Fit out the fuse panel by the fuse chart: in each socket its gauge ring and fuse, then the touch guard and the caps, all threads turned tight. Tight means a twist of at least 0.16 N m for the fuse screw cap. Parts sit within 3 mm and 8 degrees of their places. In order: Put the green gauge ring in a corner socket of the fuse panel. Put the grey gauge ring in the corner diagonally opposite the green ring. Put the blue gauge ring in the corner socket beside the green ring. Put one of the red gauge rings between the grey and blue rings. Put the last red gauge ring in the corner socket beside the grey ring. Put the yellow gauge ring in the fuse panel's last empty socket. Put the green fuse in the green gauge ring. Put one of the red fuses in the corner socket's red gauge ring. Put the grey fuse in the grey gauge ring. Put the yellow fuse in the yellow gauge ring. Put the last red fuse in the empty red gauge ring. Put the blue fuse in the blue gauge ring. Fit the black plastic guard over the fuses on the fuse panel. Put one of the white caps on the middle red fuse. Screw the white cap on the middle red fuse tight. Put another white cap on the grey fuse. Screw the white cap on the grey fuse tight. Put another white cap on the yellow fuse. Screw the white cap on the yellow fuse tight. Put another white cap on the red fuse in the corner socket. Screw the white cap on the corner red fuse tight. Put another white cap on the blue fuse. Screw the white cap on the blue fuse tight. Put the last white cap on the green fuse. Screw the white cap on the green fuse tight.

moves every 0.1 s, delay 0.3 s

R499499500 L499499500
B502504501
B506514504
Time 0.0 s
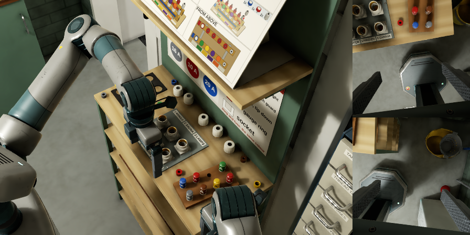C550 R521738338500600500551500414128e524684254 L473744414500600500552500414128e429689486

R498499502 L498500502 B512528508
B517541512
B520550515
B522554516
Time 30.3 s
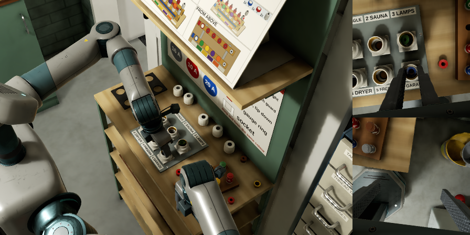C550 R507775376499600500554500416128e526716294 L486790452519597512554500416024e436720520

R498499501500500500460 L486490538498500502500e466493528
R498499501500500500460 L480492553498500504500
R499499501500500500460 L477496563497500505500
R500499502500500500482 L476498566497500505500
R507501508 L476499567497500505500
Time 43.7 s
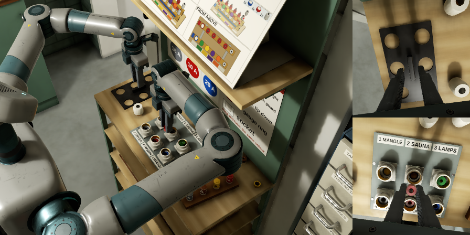C550 R486785477500600499554499416021e524715399 L457791537501600500553500415029e373723549

R497503512
hold
hold
hold
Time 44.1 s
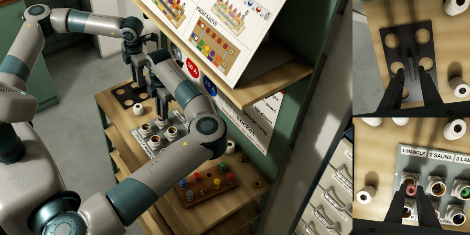C550 R482786490500600499554499416021e516716411 L457791537501600500553500415029e373723549

hold
hold
R500499498
hold
R500499498
R500499498
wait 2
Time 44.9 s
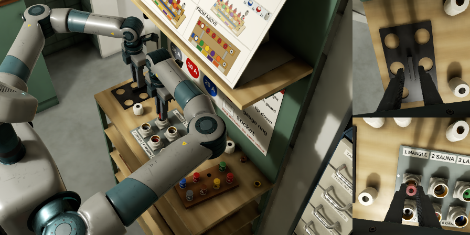C550 R482786491500600500554500416021e515716412 L457791537501600500553500415029e373723549

R500504498
R500509498
R500511498
R500509499
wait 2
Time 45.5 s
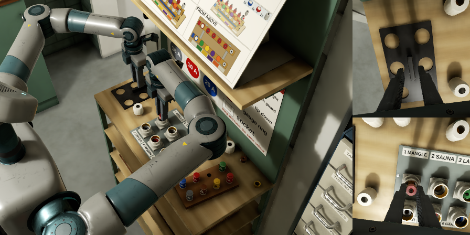C550 R482788490500600500554500416021e515717412 L457791537501600500553500415029e373723549

hold
R500499498500500500510
R500499498500500500503
hold
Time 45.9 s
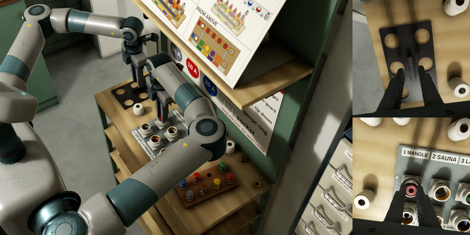C550 R482790490500600500554500416021e516719412 L457791537501600500553500415029e373723549

hold
R499499499
hold
hold
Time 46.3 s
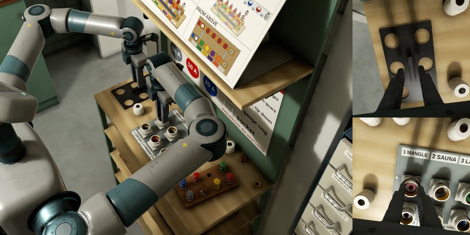C550 R482790490500600500554500416024e516719412 L457791537501600500553500415029e373723549

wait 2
R502491496501500500516
R507483493
R521478482
R534480470
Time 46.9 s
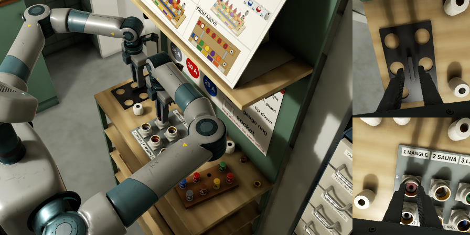C550 R482790490500600500554500416039e516718412 L457791537501600500553500415029e373723549

R546487460500500499500
R552493456
R554497454
R554498454
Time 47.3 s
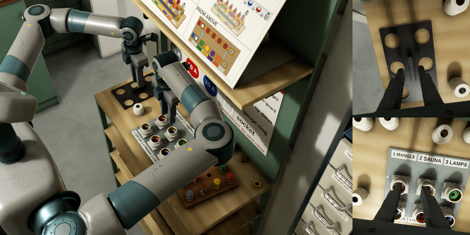C550 R492783482500600501554500416040e522715402 L457791537501600500553500415029e373723549

R554499453
R554499453500500499500e519500449
R554499453
R555499453
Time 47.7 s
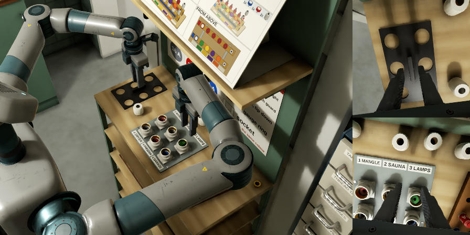C550 R508783469501600501554500416040e530715388 L457791537501600500553500415029e373723549

R555499454
R555499454500500499500
R554499454
R554499453
